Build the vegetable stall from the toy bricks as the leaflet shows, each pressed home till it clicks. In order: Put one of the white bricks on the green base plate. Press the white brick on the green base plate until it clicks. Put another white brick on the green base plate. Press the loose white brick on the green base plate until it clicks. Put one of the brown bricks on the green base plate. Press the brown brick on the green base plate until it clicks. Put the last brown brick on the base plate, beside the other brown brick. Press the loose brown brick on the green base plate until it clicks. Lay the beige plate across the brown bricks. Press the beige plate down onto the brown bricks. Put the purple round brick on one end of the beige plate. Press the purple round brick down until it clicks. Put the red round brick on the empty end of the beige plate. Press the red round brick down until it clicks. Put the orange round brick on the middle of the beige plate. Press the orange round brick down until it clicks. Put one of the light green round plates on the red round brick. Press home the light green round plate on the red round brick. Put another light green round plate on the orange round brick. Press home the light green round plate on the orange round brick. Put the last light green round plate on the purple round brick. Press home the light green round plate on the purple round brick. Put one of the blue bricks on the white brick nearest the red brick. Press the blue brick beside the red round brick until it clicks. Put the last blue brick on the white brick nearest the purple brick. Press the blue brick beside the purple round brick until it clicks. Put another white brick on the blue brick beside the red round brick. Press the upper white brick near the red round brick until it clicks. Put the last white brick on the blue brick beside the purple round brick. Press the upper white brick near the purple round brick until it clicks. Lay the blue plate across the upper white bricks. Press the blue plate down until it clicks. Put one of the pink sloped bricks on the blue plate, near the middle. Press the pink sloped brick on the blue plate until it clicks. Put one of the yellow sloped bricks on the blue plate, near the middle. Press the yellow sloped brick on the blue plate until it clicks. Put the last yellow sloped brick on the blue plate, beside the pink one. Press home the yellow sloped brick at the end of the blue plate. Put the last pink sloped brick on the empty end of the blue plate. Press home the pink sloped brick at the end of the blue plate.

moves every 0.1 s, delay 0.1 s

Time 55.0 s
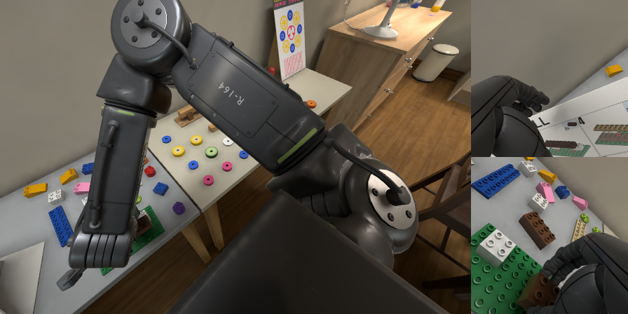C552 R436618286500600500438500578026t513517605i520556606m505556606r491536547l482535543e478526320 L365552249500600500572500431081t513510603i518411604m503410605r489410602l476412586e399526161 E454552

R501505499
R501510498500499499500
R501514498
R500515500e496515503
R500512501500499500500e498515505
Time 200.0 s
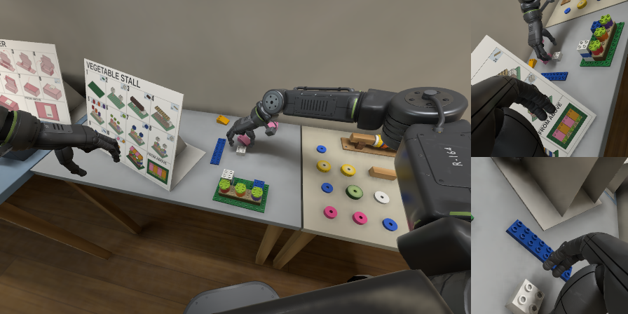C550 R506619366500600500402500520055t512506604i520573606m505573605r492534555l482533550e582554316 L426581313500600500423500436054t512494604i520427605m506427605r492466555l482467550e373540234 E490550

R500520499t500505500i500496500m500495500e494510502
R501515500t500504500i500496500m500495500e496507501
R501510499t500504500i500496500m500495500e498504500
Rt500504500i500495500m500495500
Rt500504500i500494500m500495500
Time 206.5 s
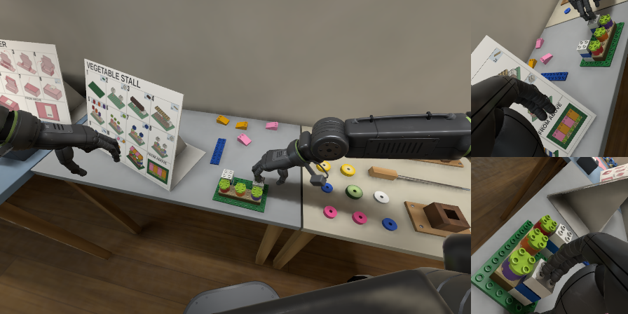C550 R524612323500600500403499525042t512512604i519566605m505566605r492534555l482533550e613545292 L426581313500600500423500436054t512494604i520427605m506427605r492466555l482467550e373540235 E490550

Ri501502500m500502501
Rm500503502
R502506500i502504500e499507502
R502499499i502505501m500505503e499504501
R502490499i502505501m500505503
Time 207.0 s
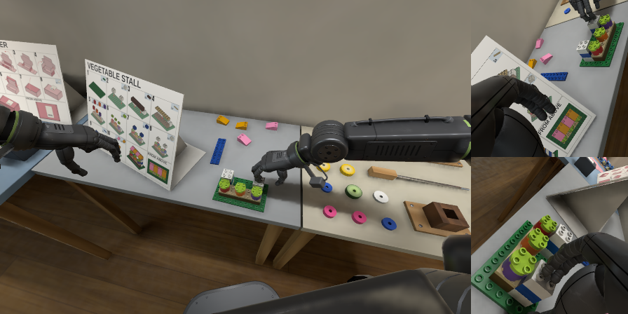C550 R524613324497600501403497525039t512512604i519564604m505564603r492534555l482533550e613547293 L426581314500600500423500436054t512494604i520427605m506427605r492466555l482467550e373540236 E490550

R501484499i502505501m500505503
R500484499
Ri499499500m500499500
Rm500498499
hold
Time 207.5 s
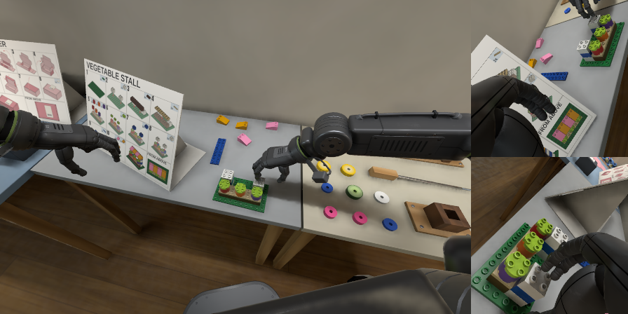C550 R524608323500600500403500525044t512512604i521569606m505569606r492534555l482533550e614546291 L426581313500600500423500436054t512494604i520427605m506427605r492466555l482467550e373540235 E490550

Ri500499500m500499499
Ri500499500
R500498499t500497500i500502500m500503500
R500492499t500493500i500506500m500507500
R500485499
R500481499
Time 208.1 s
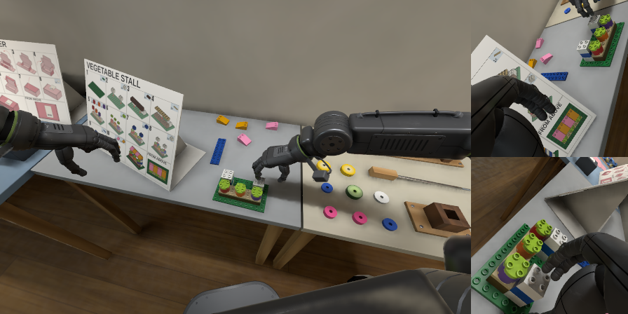C550 R524607323500600500403500525050t512508604i520571606m505571605r492534555l482533550e614546291 L426581313500600500423500436054t512494604i520427605m506427605r492466555l482467550e372540235 E490550

R500481499
R501486499
hold
hold
hold
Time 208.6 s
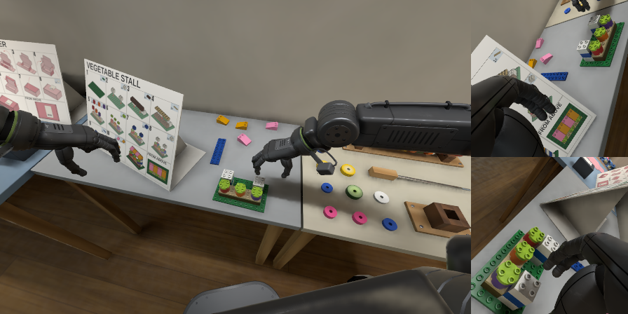C550 R524601323500600500403500525055t512506604i520573605m505574605r492534555l482533550e614544290 L426581313500600500423500436054t512494604i520427605m506427605r492466555l482467550e372540235 E490550

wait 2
Rt500498500i499503500m500495499
Rt501493500i497508500m499481492
Rt501488500i495513499m499469477
Rt500486499i494513498m500469466
Rm500482467
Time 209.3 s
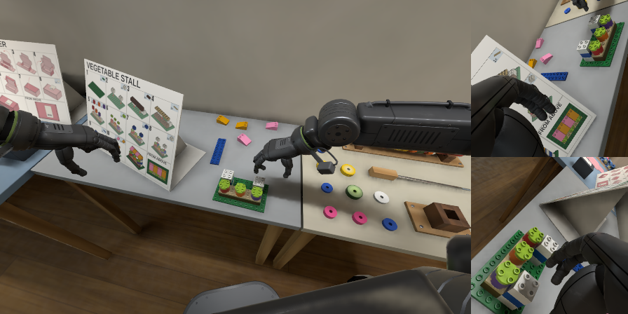C550 R525601323500600500403500525057t513496605i517583605m505548590r492534555l482533550e614544290 L426581313500600500423500436054t512494604i520427605m506427605r492466555l482467550e372540235 E490550

hold
hold
Rm500500497
hold
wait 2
R492503508t500502501i499492502
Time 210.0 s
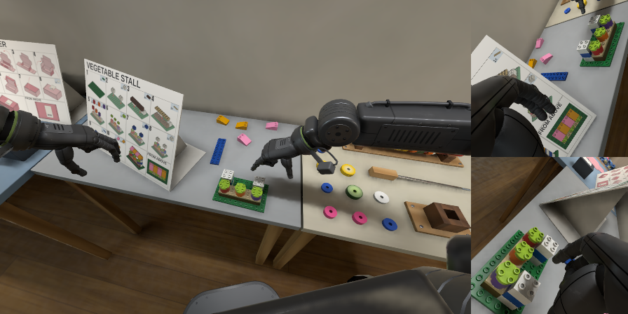C550 R525601323500600500403500525061t512490603i513589604m505537563r492534555l482533550e614544290 L426581313500600500423500436054t512494604i520427605m506427605r492466555l482467550e372540235 E490550

R484506518500499500500t500507501i499487495
R473509530t500510498i499486492
R464512539500498500500t500512494i500495494e460493542
R457515546i500498495
R453516551501497501500
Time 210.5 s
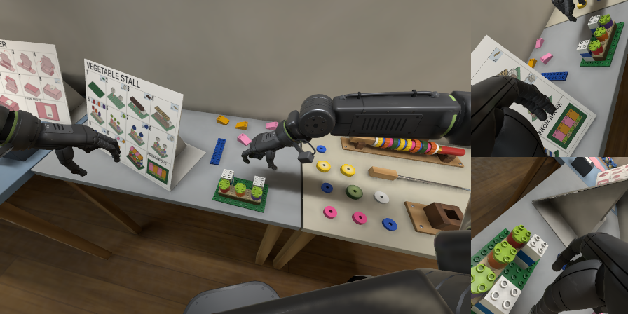C550 R514605334501600499403501524036t516507603i512575598m505537563r492534555l482533550e603542302 L426581313500600500423500436054t512494604i520427605m506427605r492466555l482467550e372540235 E490550

R450517554
R449518556501497501500t499495491
R449519556t500498496i501497500m500500499e436521535
R450521554501498501500t500503505i501492500m501500498r500500498l500500499e434525530
R455524549502498501500t500497502i500501500m501500500r500500501l500500501e437527523
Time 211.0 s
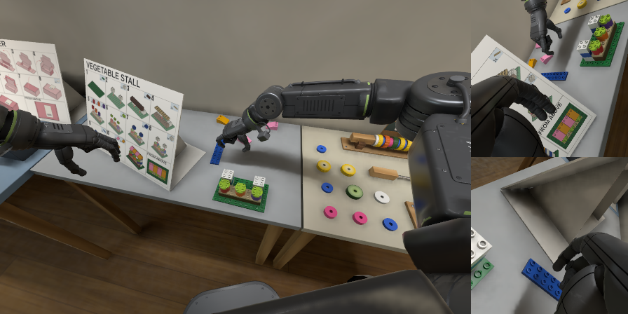C550 R495612356500600499402501520035t513505601i513570596m505537562r492534555l482533550e580548317 L426581313500600500423500436054t512494604i520427605m506427605r492466555l482467550e373540234 E490550

R462527541502498501500t500500494r500500501l500500501
R474528528t500502496i500500499m500499500r500500501l501500500
R485526516t500510498i501491499m500500497r500500498l500500498
R494519507501500500500t500498498i500501500m499500500r499500500l500500499
Rt500497497
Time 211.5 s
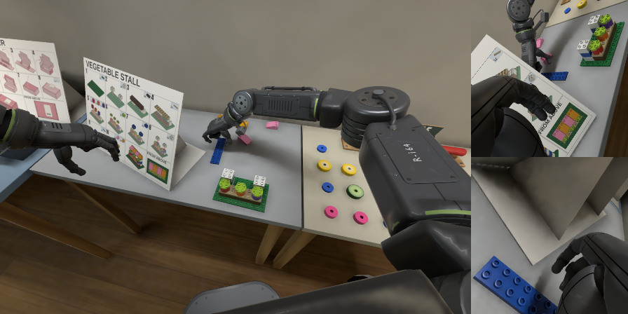C550 R485622367500600500402500518029t513510598i513567595m505537560r492534555l482533549e565557321 L426580313500600500423500436054t512494604i520427605m506427605r492466555l482467550e373540234 E490550

R500504500m500500502r500500501l500500501
hold
Ri500501500
hold
R501501499t500502497i500498497
R502507499t500504495i500495495
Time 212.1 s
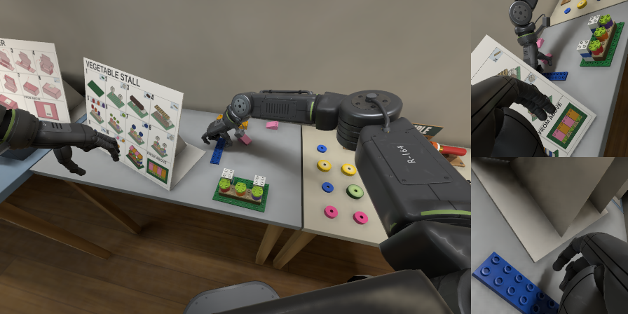C550 R485623368500600500402500518036t513506595i513573595m505537562r492534555l482533550e564558322 L426580313500600500423500436054t512494604i520427605m506427605r492466555l482467550e373540234 E490550

R502514499t500504496i500495496
R502520499t500505498i500496499
R501522499t500505499i501495500
R501518499t500505499i500495500
R501513499t501505500i501495500
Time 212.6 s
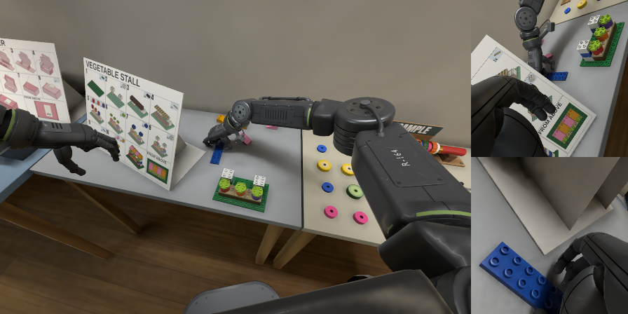C550 R485630368500600500402500518025t513513590i513565592m505537562r492534555l482533550e563563321 L426580313500600500423500436054t512494604i520427605m506427605r492466555l482467550e373540234 E490550

Ri501495500
Ri500495500
Rt500502500i500495500
Rt500502500i500495501
Rt500503500i500496501
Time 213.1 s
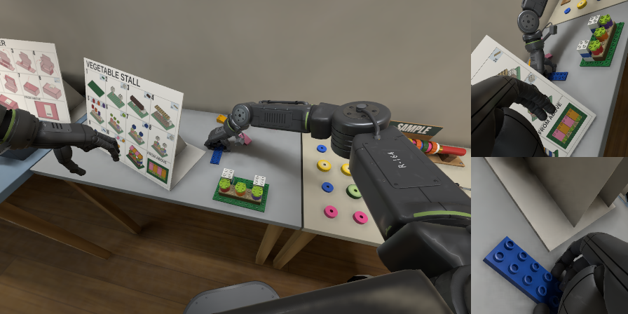C550 R485631368500600500402500518018t514517591i514558591m505537562r492534555l482533550e563564321 L426580313500600500423500436054t512494604i520427605m506427605r492466555l482467550e373540235 E490550

Rt500501500i500498500
Rt500505498i501495498m500500498r500500498l500500498
Rt501509497i502492496m500500497l501500498
Ri502491497r500500497
Rt501509498i502489497m500500497l501501498
Ri501489497m500500497r500500498
Rr500500498l500500498
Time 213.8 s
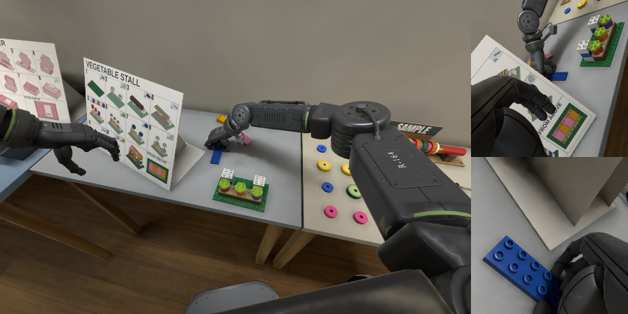C550 R485631368500600500402500518016t514519590i515558591m505537559r492534553l483533547e563564321 L426580313500600500423500436054t512494604i520427605m506427605r492466555l482467550e373540235 E490550

R501500498m500500497r500500498l500500498
R501489499e501491500
R502475498t501509497m500500498r500500498l500500498e506482500
R503456495500504500500m500500498r500500498e513468500
R506444490500510500500e519455499 Le500499501
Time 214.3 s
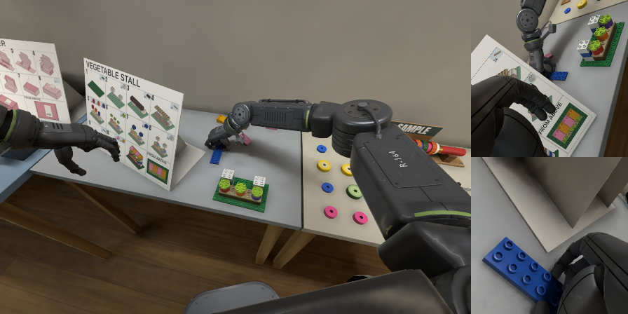C550 R485629367500600500402500518016t514518591i514558591m505537555r492534550l482534545e563562321 L426581313500600500423500436054t512494604i520427605m506427605r492466555l482467550e373540234 E490550

R511440481500522500500
R517445471500534500500m500501499r500501499l500501499
R521459463499541500500e527437485
R523473459499545501500e525453484
R523485457499547501500e520476488
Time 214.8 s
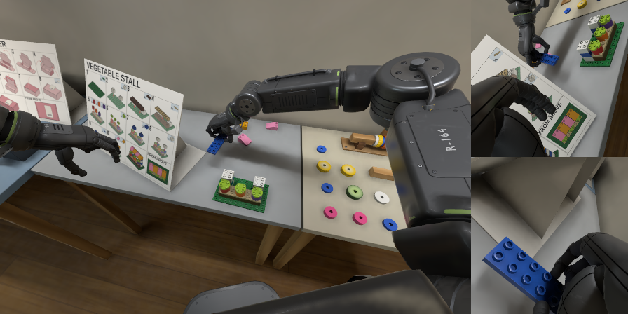C550 R489609360501600501412501547017t514518591i514558592m505538553r492534548l482534543e572539319 L426581313500600500423500436054t512494604i520427605m506427605r492466555l482467550e373540234 E490550

R522492458500549501500r499501499l500501499e515487492
R522496459501550501500e506495497
R523497460502551501500e497496500
R523499459502551501500e486493503
R523501459501550500500e473482503
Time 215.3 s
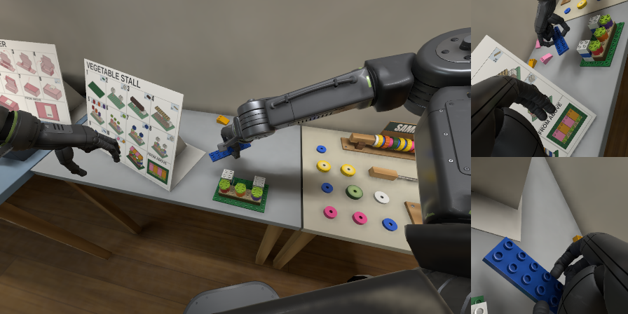C550 R498606344500600499458501591017t514518591i514558592m505538553r491535547l482535542e578533316 L426581313500600500423500436054t512494604i520427605m506427605r492466555l482467550e373540235 E490550

R522505461501547500500e464477503
R520509465501542499500e458474502
R516515474501532499500e459480501
R511520483500521499500e464487501
R507517490500512499500e474493501
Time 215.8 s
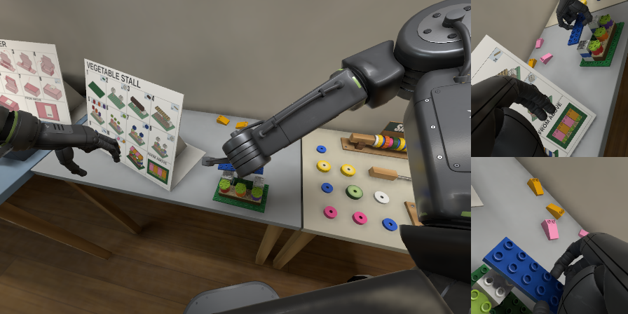C550 R506609329499600500520500598017t514518591i514558592m505538553r491535547l482535542e564524317 L426581313500600500423500436054t512494604i520427605m506427605r492466555l482467550e373540235 E490550

hold
hold
hold
hold
hold
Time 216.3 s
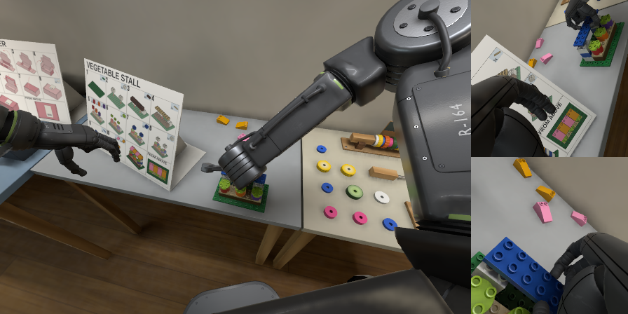C550 R507612328500600500527500596017t514518591i514558592m505538553r491535547l482535542e560523317 L426581313500600500423500436054t512494604i520427605m506427605r492466555l482467550e373540235 E490550

R501503500500498501500
R501506499500496502500e500499500
R501506499e498496499
R501505499500498502500e494494498
R501504500e495496499
R501504500
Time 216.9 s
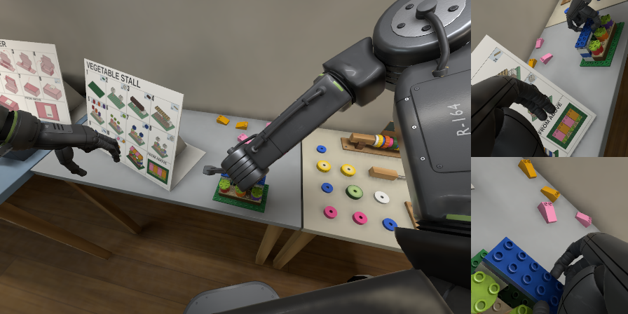C550 R507614328498600500524500597017t514518591i514558592m505538553r491535547l482535542e559522316 L426581313500600500423500436054t512494604i520427605m506427605r492466555l482467550e373540235 E490550

R501504500
hold
R501503499
hold
hold
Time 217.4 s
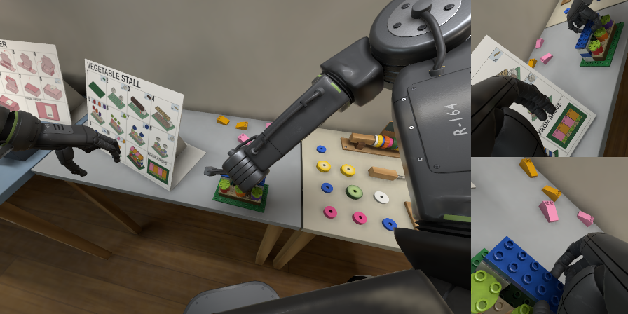C550 R507616328497600500524500597016t514519590i514558591m505538553r491535547l482535542e558522317 L426581313500600500423500436054t512494604i520427605m506427605r492466555l482467550e373540235 E490550

hold
R501499499t499506498i501492497r500501500
R501497500t500502499i501497499
R501492500t500499500i500501500r500499500
R501487499t500498500r500499500
R501482499t500497500i500501500
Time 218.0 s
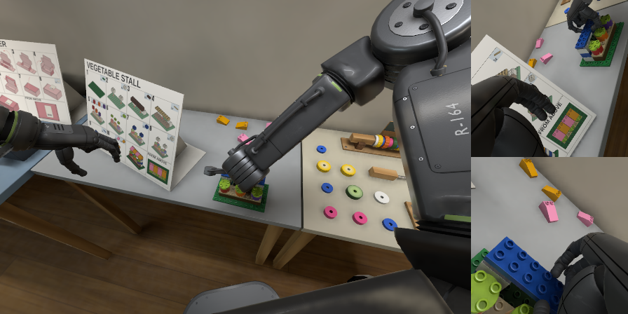C550 R507614328497600500524500597017t514518590i514559591m505538553r491535547l482535542e559521316 L426581313500600500423500436054t512494604i520427605m506427605r492466555l482467550e373540235 E490550

R501480497t500497500i500503500e504485492
R498482490t499492500i499509500m500499504r500499503l500500502e494480490
R496487482500500499500t498488506i498513505m500500505l500499503e483478490
R494494476t499488509i499514509m500500505r500499506l501498505e477484493
R493500475500499498500t499491507i499510507m500500505l500499503
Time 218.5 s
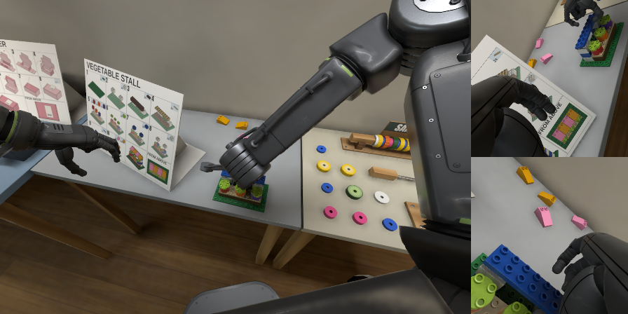C550 R506608324498600500524500597036t513506596i512573597m505537558r491534551l482534545e556514313 L426581313500600500423500436054t512494604i520427605m506427605r492466555l482467550e373540235 E490550

R495506480m500499504l501499504
R497510488m500499503r500500502l500499503
R500512494r500500502l501499502
R500512497m500500501l500500501
R501512498
